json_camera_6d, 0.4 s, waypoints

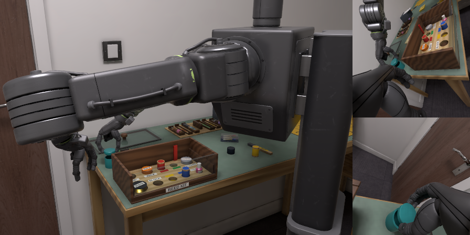R -235 114 1081, 0 95 31, -100 0 2, 36, tips 12 15 105, 20 63 105, 6 63 106, -9 36 47, -18 35 43. L -253 150 847, -1 96 27, -28 26 -93, 53, tips 13 -6 104, 20 -72 105, 6 -72 105, -8 -33 56, -18 -33 49. Base. Camera 500, 0 -95 -31
{"right": {"position": [-0.235, 0.114, 1.081], "rotation": [-0.024, 0.308, -0.951, -1.000, -0.005, 0.024], "gripper": 0.036, "thumb": [0.012, 0.015, 0.105], "index": [0.020, 0.063, 0.105], "middle": [0.006, 0.063, 0.106], "ring": [-0.009, 0.036, 0.047], "little": [-0.018, 0.035, 0.043]}, "left": {"position": [-0.253, 0.150, 0.847], "rotation": [0.961, 0.082, -0.264, -0.276, 0.256, -0.926], "gripper": 0.053, "thumb": [0.013, -0.006, 0.104], "index": [0.020, -0.072, 0.105], "middle": [0.006, -0.072, 0.105], "ring": [-0.008, -0.033, 0.056], "little": [-0.018, -0.033, 0.049]}, "base": [0.000, 0.000, 0.000]}

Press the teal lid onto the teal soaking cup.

{"right": {"position": [-0.234, 0.123, 1.085], "rotation": [-0.024, 0.316, -0.948, -1.000, -0.004, 0.024], "gripper": 0.021, "thumb": [0.014, 0.030, 0.102], "index": [0.019, 0.056, 0.104], "middle": [0.006, 0.055, 0.104], "ring": [-0.009, 0.036, 0.047], "little": [-0.018, 0.034, 0.044]}, "left": {"position": [-0.253, 0.150, 0.847], "rotation": [0.961, 0.082, -0.264, -0.276, 0.255, -0.927], "gripper": 0.053, "thumb": [0.013, -0.006, 0.104], "index": [0.020, -0.072, 0.105], "middle": [0.006, -0.072, 0.105], "ring": [-0.008, -0.034, 0.055], "little": [-0.018, -0.033, 0.049]}, "base": [0.000, 0.000, 0.000]}
